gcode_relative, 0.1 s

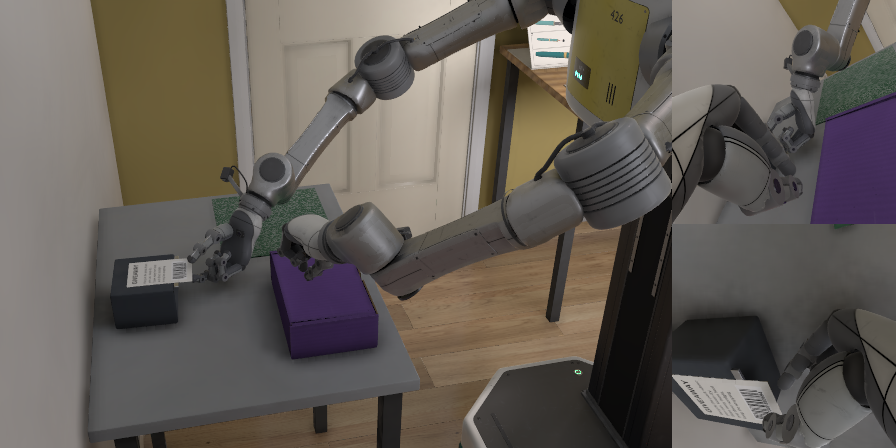R 859 -37 70, 78 62 0, 0 0 -100, 13, tips 15 30 134, 16 73 135, 7 47 80, -11 44 71. L 684 145 160, 14 -32 -94, -39 85 -35, 0, tips 17 -41 134, 18 -60 136, 7 -47 80, -11 -43 71. Base. Camera 870 1214 898, -18 -84 -52, -98 22 0

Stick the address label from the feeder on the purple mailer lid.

T1 G91 G1 X3.2 Y2.9 Z0.1 A0.0 B0.0 C0.0 S9.4
T1 M100 (thumb) 0.2 1.0 0.0
T1 M100 (index) 0.1 -1.0 0.0
T2 M100 (thumb) -0.8 -1.4 0.0
T2 M100 (index) 0.0 1.3 0.2
